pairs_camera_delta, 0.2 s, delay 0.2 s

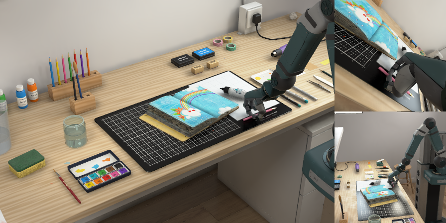R 294 22 1915, 2 84 55, -49 -47 73, 0, tips 17 37 106, 19 53 108, 6 45 63. Camera 1832, -2 -84 -55

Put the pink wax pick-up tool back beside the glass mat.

position x=+1 y=+2 z=+1 rotation rx=+0.0 ry=+0.4 rz=+0.3 thumb thumb_x=+0 thumb_y=+12 thumb_z=-6 index index_x=+4 index_y=-16 index_z=-14 middle middle_x=+0 middle_y=+0 middle_z=+0
